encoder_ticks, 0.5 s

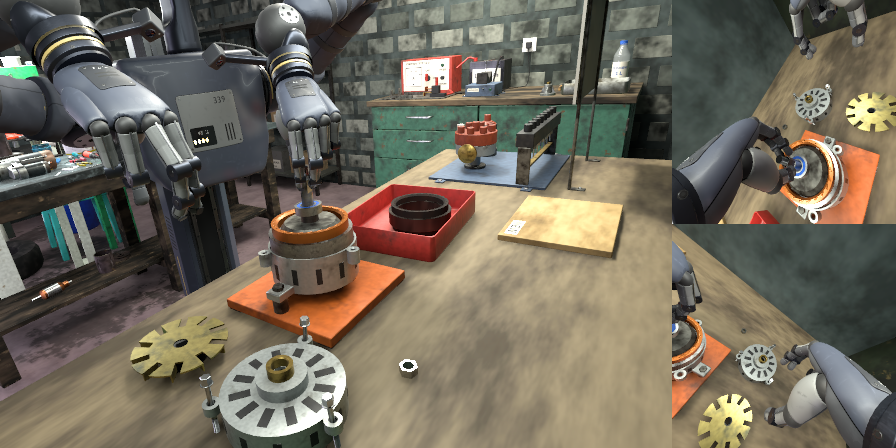R joints 119 58 -103 105 88 -66 34, 564 -241 228, 0 0 -100, 96 27 0, 69, tips 15 6 125, 23 90 126, 6 89 125, -10 40 66, -21 39 60. L joints 128 15 -116 105 87 -53 74, 515 -38 190, 0 0 -100, -94 34 0, 15, tips 15 -31 124, 23 -60 124, 6 -63 124, -10 -40 61, -22 -40 55. Torso joints 607. Camera 1002 -344 345, -75 55 -37, 62 78 -9
3402,2703,875,3238,3051,1299,2434,69,15,6,125,23,90,126,6,89,125,-10,40,66,-21,39,60,3509,2219,730,3242,3032,1444,2887,15,15,-31,124,23,-60,124,6,-63,124,-10,-40,61,-22,-40,55,607

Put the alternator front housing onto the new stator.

3325,2623,842,3147,3011,1390,2434,66,15,6,125,23,87,126,6,87,125,-10,40,67,-21,39,60,3549,2241,764,3214,3113,1407,2809,29,15,-25,124,23,-69,125,6,-69,125,-9,-40,65,-21,-39,58,608
